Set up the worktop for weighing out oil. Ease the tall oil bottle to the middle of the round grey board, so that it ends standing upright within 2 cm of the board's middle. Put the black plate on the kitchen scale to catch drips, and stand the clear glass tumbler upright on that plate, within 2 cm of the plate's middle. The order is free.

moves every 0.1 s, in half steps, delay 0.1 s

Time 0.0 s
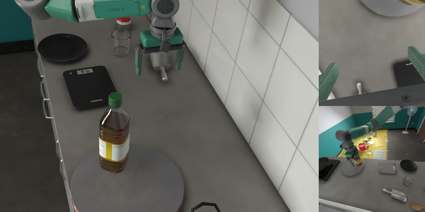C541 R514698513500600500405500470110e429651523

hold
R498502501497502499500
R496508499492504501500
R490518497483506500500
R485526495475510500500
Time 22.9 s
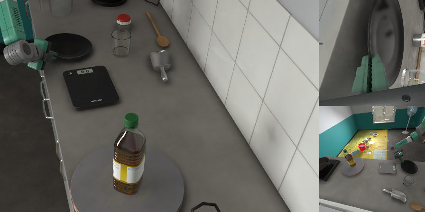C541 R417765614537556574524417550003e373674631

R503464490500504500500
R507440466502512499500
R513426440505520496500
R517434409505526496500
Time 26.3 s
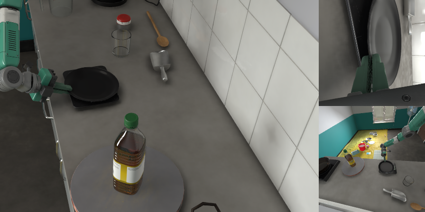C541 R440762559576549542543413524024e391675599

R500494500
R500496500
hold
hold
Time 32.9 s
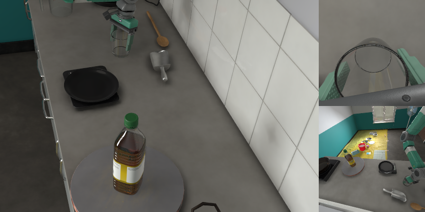C541 R480761634490599489426500567079e412679601

hold
R499482498
R497462491
R490436472
R482420449
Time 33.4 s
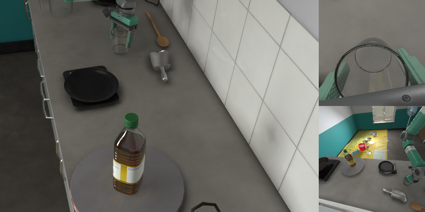C541 R479755632490599489426500567079e411678598

R474430420
R467454401
R460474387
R459484385e446450436
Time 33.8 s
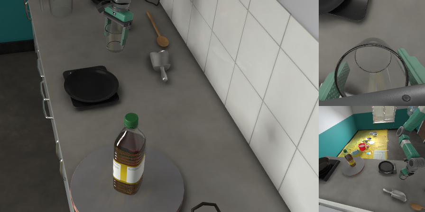C541 R473744614490599489426500567079e401670586

R459488385e446448443
R460488381e447446451
R461488384e448448461
R461492384e452452466
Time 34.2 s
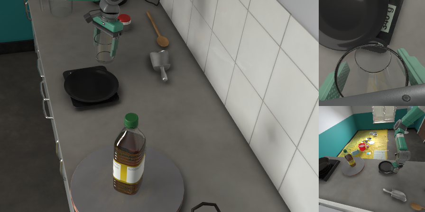C541 R465742591490599489426500567079e391660576

R463502390e458458472
R464512398e467466480
R473518425e481478488
R483522451
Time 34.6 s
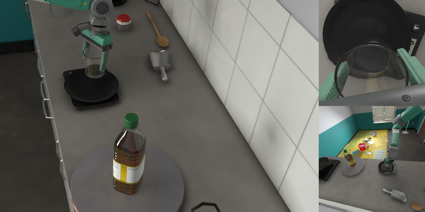C541 R458744572489599489426500567079e384653571

R494514477
hold
hold
hold
R501512502
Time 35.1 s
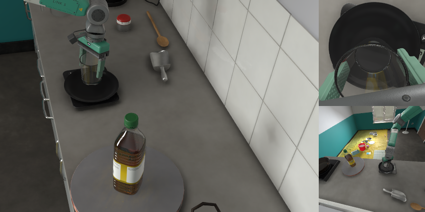C541 R457746569490599488426500567079e384653571

R498526501
R498536501
R498538501
R501530502
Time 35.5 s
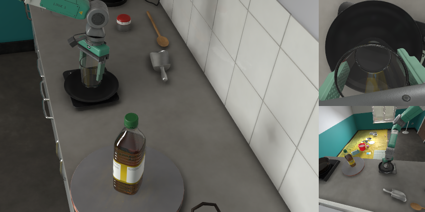C541 R457752569489599489426500567079e386656573

R500518500
R499508498
hold
hold
